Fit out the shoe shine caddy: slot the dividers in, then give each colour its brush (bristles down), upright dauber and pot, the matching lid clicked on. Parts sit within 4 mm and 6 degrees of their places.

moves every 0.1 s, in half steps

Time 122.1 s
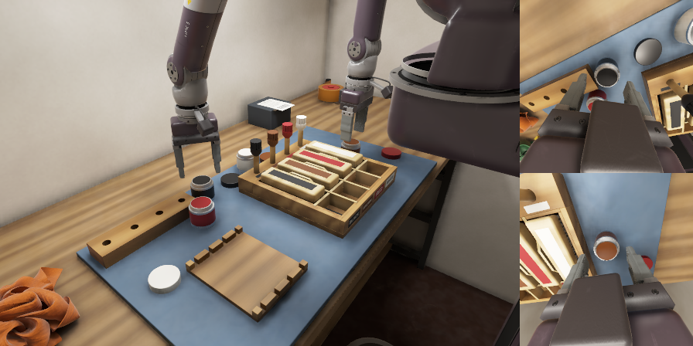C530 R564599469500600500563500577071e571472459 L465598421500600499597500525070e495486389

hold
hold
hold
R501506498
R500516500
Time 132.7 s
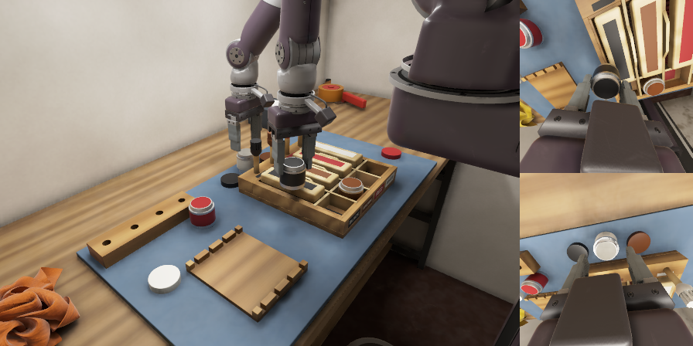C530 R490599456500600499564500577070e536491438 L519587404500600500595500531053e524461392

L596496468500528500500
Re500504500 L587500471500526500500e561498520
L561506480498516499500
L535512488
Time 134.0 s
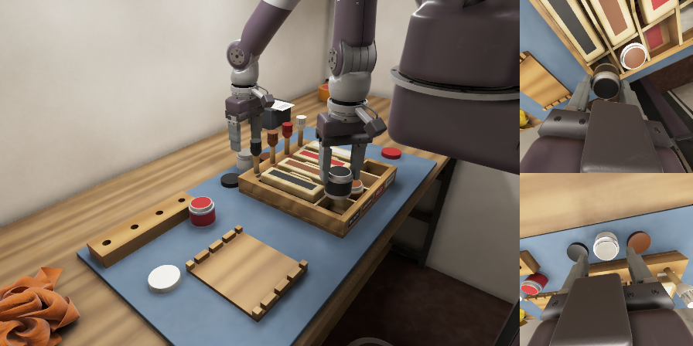C530 R490599456500600499564500577070e536491438 L539589398500600500599500514053e539462397

hold
hold
L501510498
L501522498
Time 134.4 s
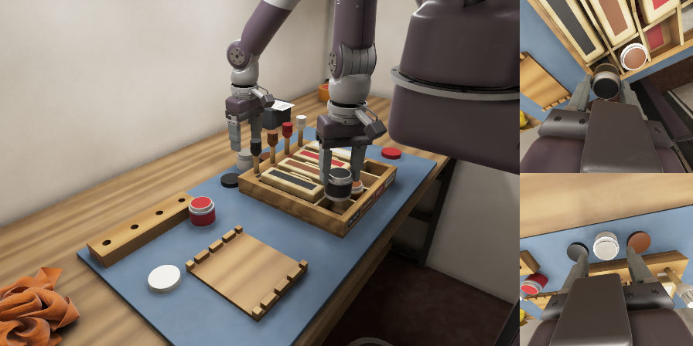C530 R490599456500600499564501577070e536491438 L539590398500600500599500514053e539463397

L503524499
L503520499
L503520499
L501518498
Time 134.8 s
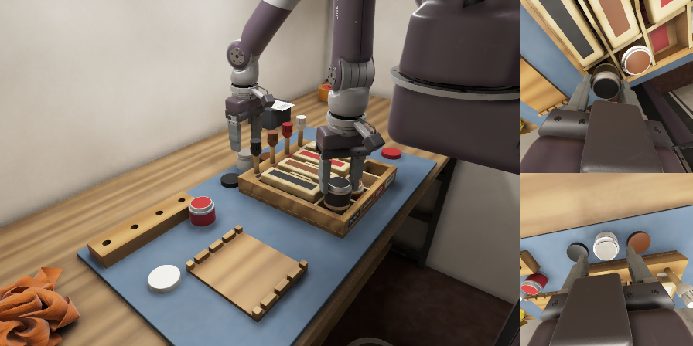C530 R490599456500600499564501577070e536491438 L539597398500600500599500514053e538469399

L501510498
hold
hold
R501506498 L501506498
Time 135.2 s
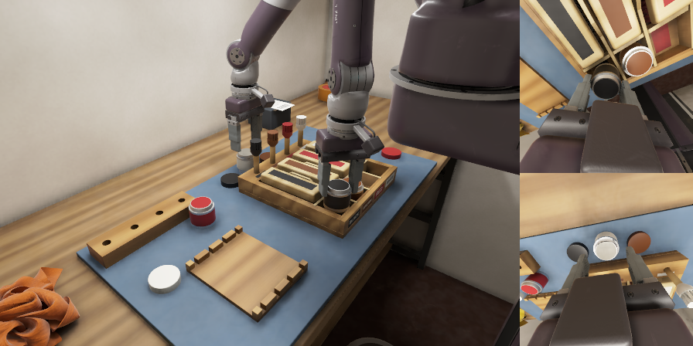C530 R490599456500600499564501577070e536491438 L539598398500600500599500514053e538470400

R500516500 L501514498
R500530500 L503518499
R501538498 L503520499
R501532496 L501520498
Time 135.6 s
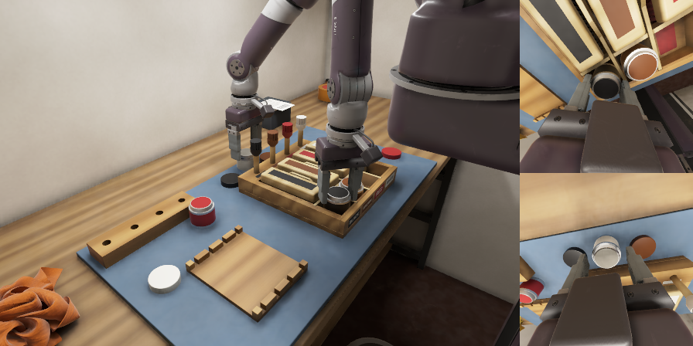C530 R490605456500600499564500577070e536498438 L539602397500600500599500514053e538475401

R501520498 L500516500
R503508499 L501508498
hold
hold
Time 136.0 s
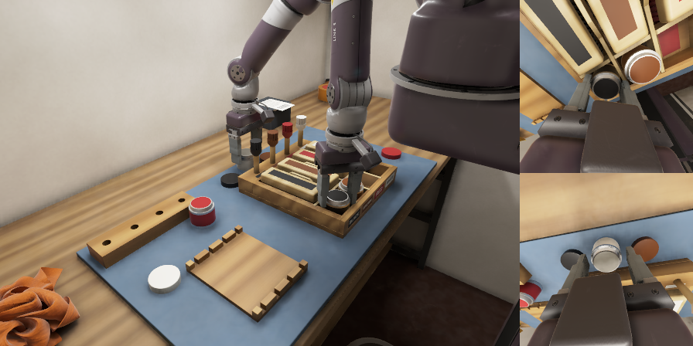C530 R490608456500600499564501577070e536501438 L539604398500600500599500514053e538477402

hold
hold
R501498498502500501460 L503500499500500500510
R501498498500500500460 L503500499500500500505
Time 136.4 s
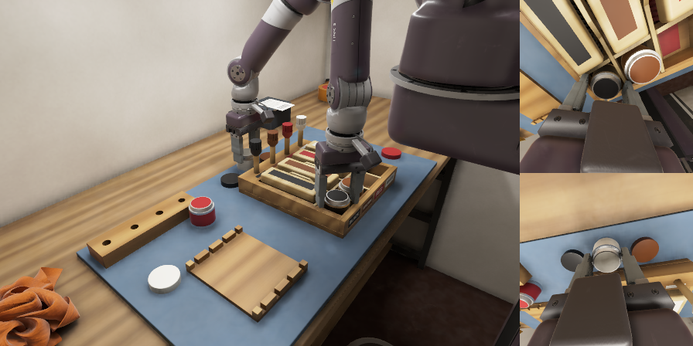C530 R490608455500600500564500577053e536501437 L539604398500600500599500514063e538477402

R503498499500500500460
R502498501500500500490
R501498498500500500490
R501498498500500500490
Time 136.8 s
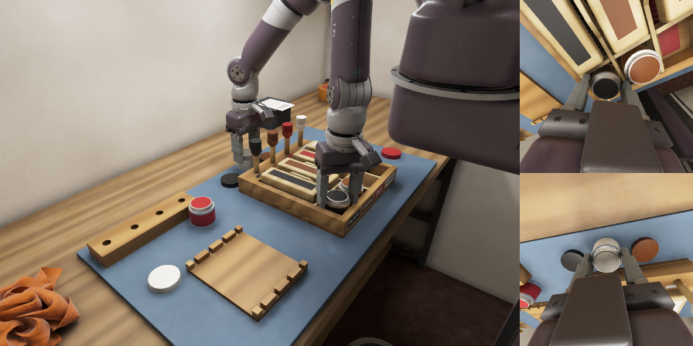C530 R490608456500600500564500577053e536501438 L539604398500600500599500514058e538477402

L501496498
L501484498
R503496499 L501470498
R503484499 L500452500500502500500
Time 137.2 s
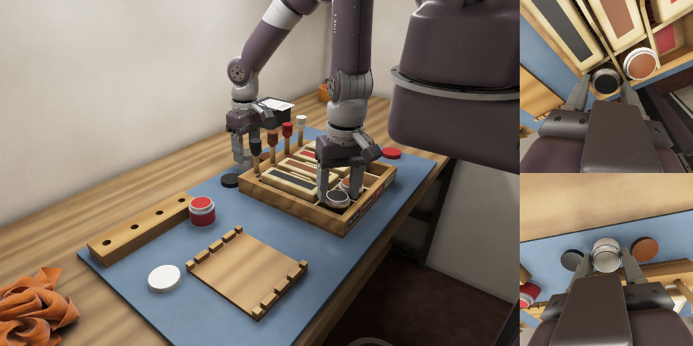C530 R490608456500600500564500577053e536501438 L539600398500600500599500514058e538474401

R501464498 L492442499500506500500
R508436496 L459448497500512500500
R512412495 L423460496499512502512
R514400494 L402476498499498502500
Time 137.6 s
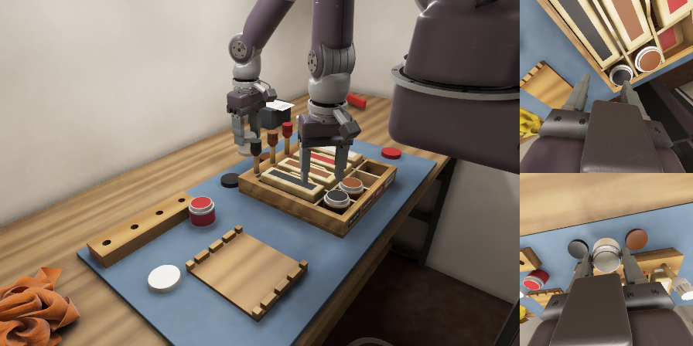C530 R491592455499600500564501577053e536487438 L527589398500600500600500508070e530463395

R519396493 L398490498498480499500
R526396492 L397496500500470500500
R537404491 L397498500500468500500
R562434484 L396498498
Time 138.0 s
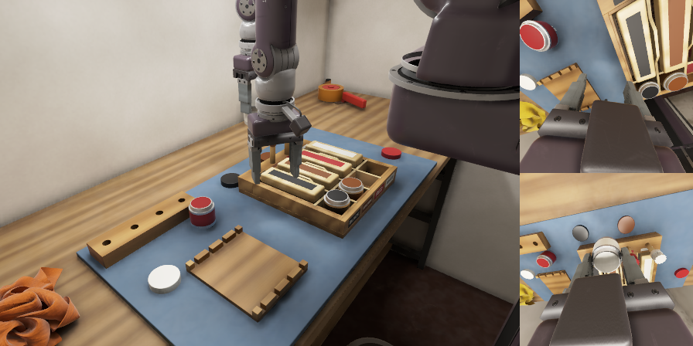C530 R498571454499600500564501577053e542465436 L504589398501600500596499527070e513463388

R588468476 L394496497499498502500
R600488471 L392496497501510503500
R604496471 L394498497501516503500
R604502471 L396508498499518504500
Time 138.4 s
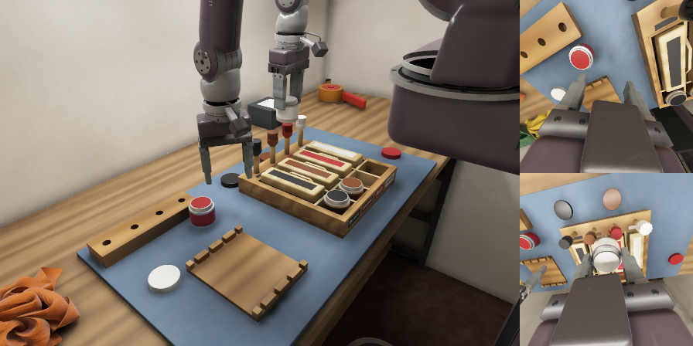C530 R519569448499600500564501577053e550451434 L481589398501600500598499520070e500465381

R603508472 L403520500499518504500
R603520472 L433536499499518502500
R601530474 L465546497499516502500
R599534473 L488534498501512503500
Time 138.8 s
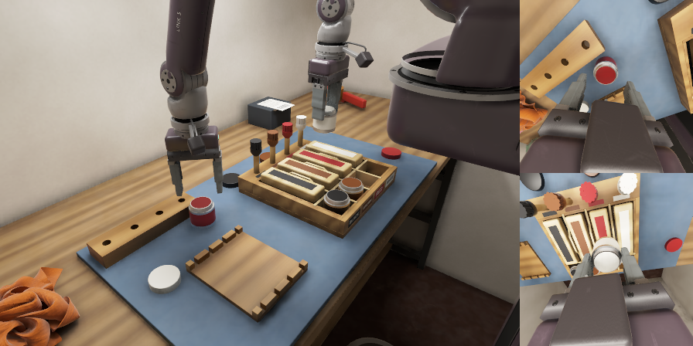C530 R539573443499600500564500577053e555448435 L468596398501600500600499508070e492476379

R597538473 L498518499501508503500
R595542474
R592546475
R587540478
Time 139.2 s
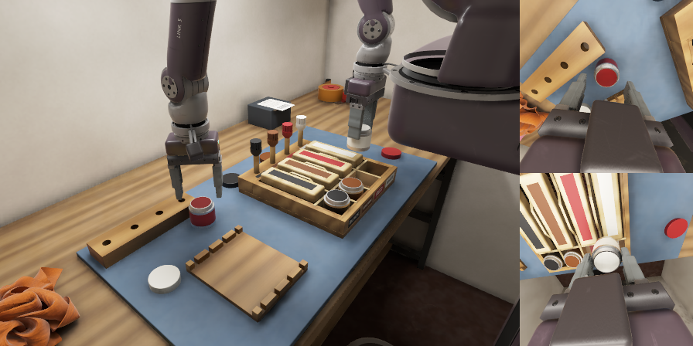C530 R562584436500600499564501577053e554456440 L468598398500600500600500504070e491478379

R576532478
R547528486
R518524495
R505514497
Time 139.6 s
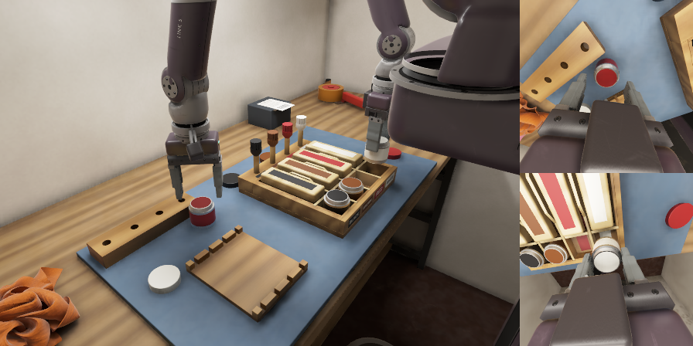C530 R570590434500600500564500577053e553466445 L468598398500600500600500505070e491478379

hold
hold
hold
hold
R501510498
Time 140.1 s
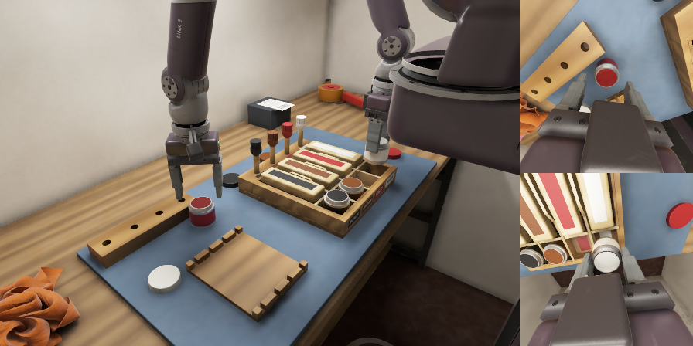C530 R570591434500600500564500577053e553466445 L468598398500600500600500505070e491478379

R501520498e484526505 Le501502498
R501520498e488516505 Le496500505
R503518499e492524504 Le495498503
R503520499
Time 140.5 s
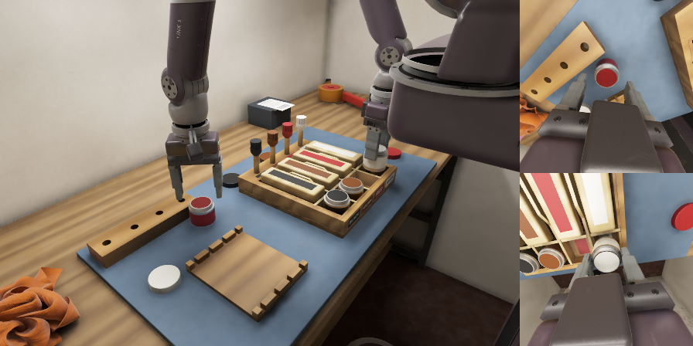C530 R570596434500600500564500577053e550472446 L468598398500600500600500505070e491478379

R502518501
R502510501
hold
hold
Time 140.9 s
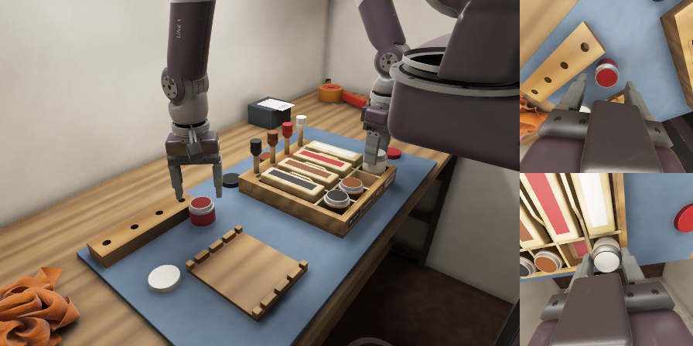C530 R570598434500600500564500577053e550475447 L468598398500600500600500505070e491478379

R501506498 L502506501
R501514498 L504516501
R501518498 L504528501500502500500
R503520499 L502534501
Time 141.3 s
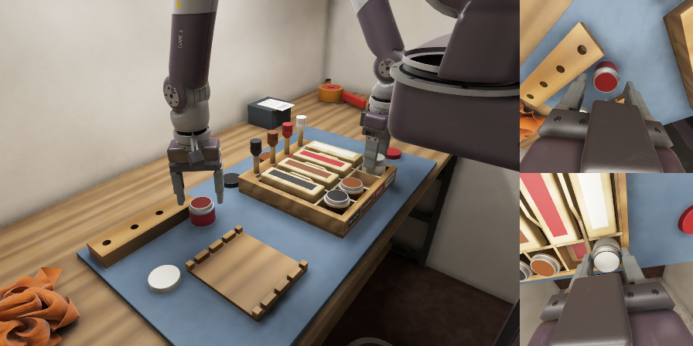C530 R570601434500600500564500577053e549478447 L468603398500600500600500504070e490481380

R502520501 L501530498
R502516501 L501520498
R501508498 L503508499
hold
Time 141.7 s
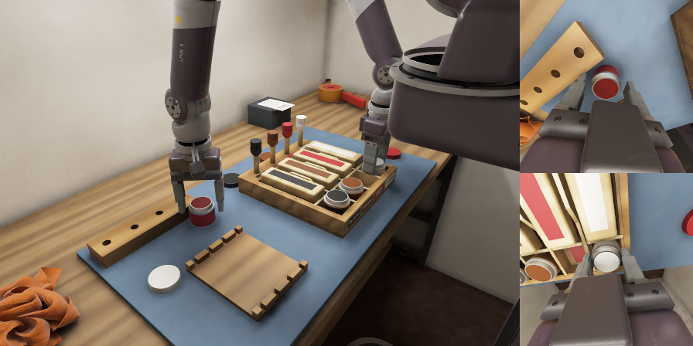C530 R570604434500600500564500577053e548482448 L468607398500600500600500504070e490486381

hold
R503504499500500500510 L500498500500500500460
R501504498500500500505 L500498500500500500460
R501502498 L503498499500500500460
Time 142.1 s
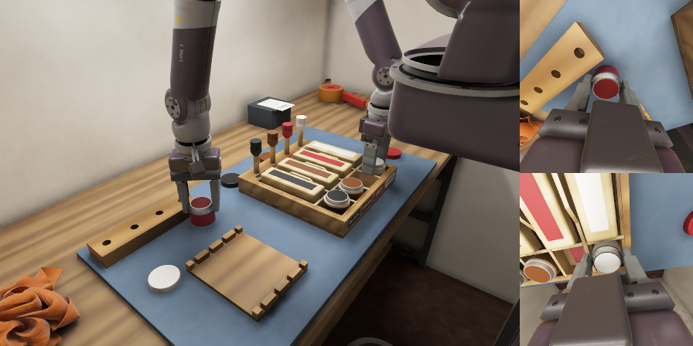C530 R570605434501600500563500577058e548482447 L468607398500600500600500504053e490486381

L503498499500500500490
L503498499500500500490
L503498499500500500490
R502496501
R502484501
R501472498 L503496499
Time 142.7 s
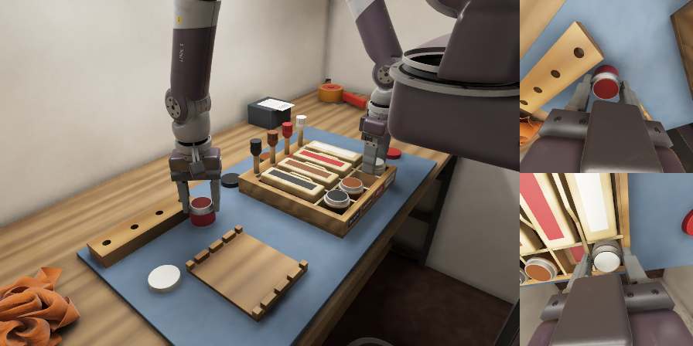C530 R570603434500600500564500577058e549481447 L468607398500600500600500504052e490486381

R501460498 L503482499
R505456504500502500500 L508464501
R520466523500510500500 L537450508500498500500
R535482547500520500513 L570444518500496500500
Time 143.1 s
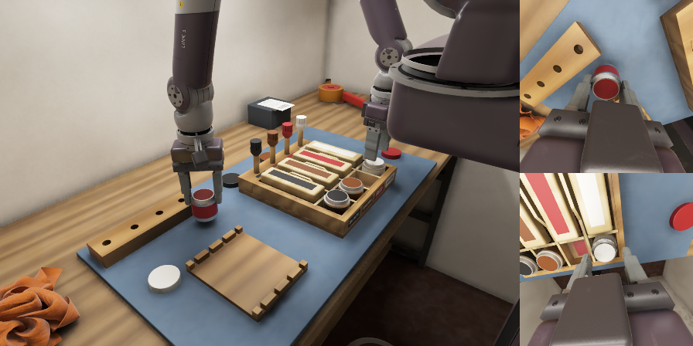C530 R571595436500600500566500575058e553472450 L471601399500600500600500504052e492479381

R549504568500526500500 L591450525
R558520582500530500500 L602458529498498499500
R559528584503534499500 L605464527499498497500
R557530584503534499500 L605468527501496498500
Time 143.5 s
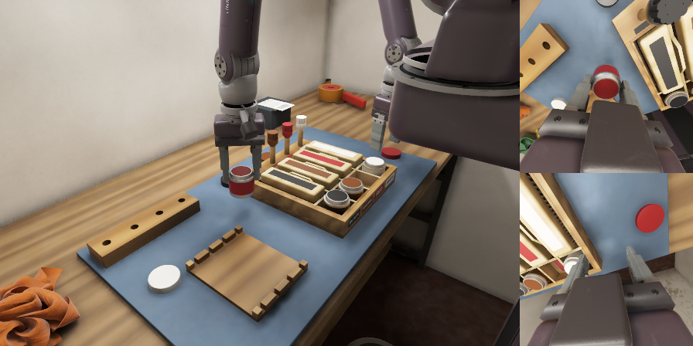C530 R580597450500600499579501561071e572474469 L489592404499600500600501507052e506467388

R554532579503534499500 L605478526
R553532576503534499500 L607486526501498498500
R544524560501528498500 L607492526501498498500
R529516541501522498500 L607494526501498498500
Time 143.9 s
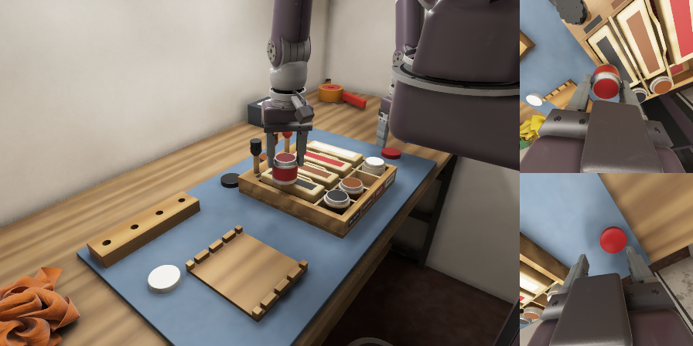C530 R593605469500600499593501537071e590479479 L516588411499600500600501509052e523463395

R515512524503518499500 L608496524499496497500
R507510511503514499500 L607496526
R504506501500510500500 L609496527501498498500
R500504500500508500500 L609496527501498498500
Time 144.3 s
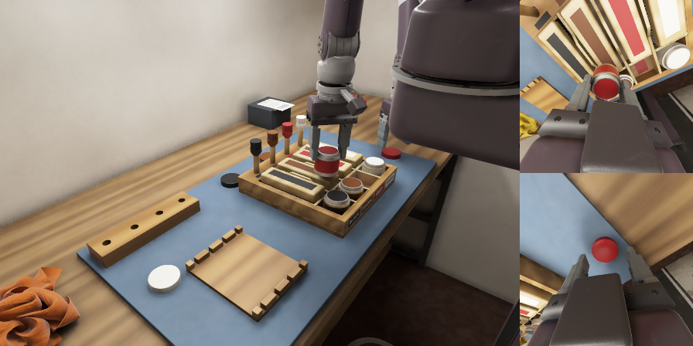C530 R595608472500600499596500527071e593481481 L539587417499600499599501512052e541462400

L603498525501496498500
L592502521
L563508514501498498500
L532514506
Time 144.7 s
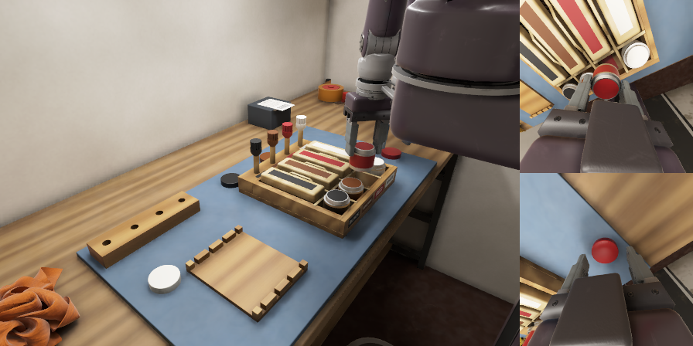C530 R595608472500600499597500525071e593481481 L558588422499600499599501514052e556464402

L512510502
L503502499503498499500
hold
hold
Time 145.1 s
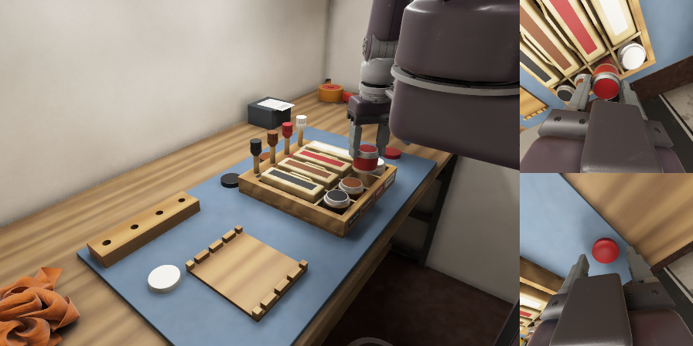C530 R595608472500600499597500525071e593481481 L559589422500600500599500515052e557465402

hold
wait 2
R499498496 L499498497
hold
hold
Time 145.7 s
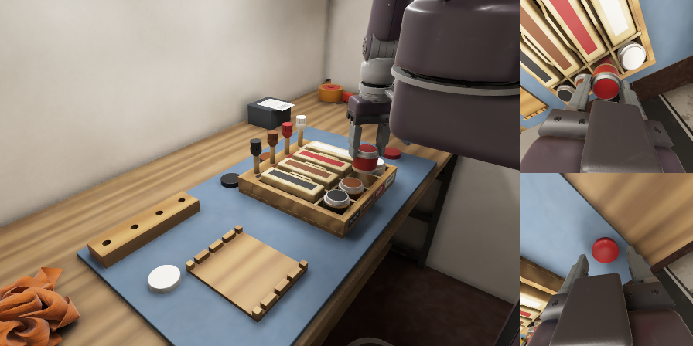C530 R595608472500600499597500525071e592481481 L559589422500600500599500515052e556465402

hold
L499510497
L499522496
R499498497 L499526496
